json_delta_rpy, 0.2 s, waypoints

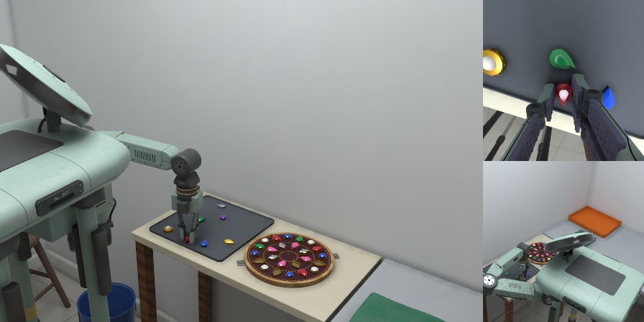R 518 -117 25, 0 0 -100, 25 -97 0, 19. Base. Camera -656 -950 913, 80 44 -41, 49 -87 2

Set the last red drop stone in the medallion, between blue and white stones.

{"arm": {"position": {"x": 0.0, "y": 0.0, "z": 14.0}, "grip": 0.14}}
